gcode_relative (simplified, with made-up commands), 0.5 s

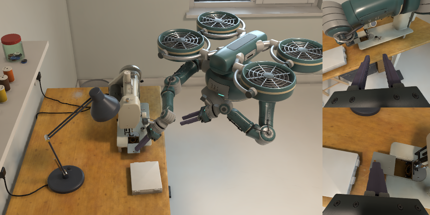R 556 -153 65, 53 -38 -76, -58 -81 1, 0. L 334 -49 163, 40 -76 -52, -89 -46 0, 34. Camera 1572 931 1396, -60 -54 -59, -68 74 0

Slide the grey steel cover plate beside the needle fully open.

T1 G91 G1 X4.8 Y5.7 Z-0.7 A-0.1 B0.2 C-0.1 S0.0
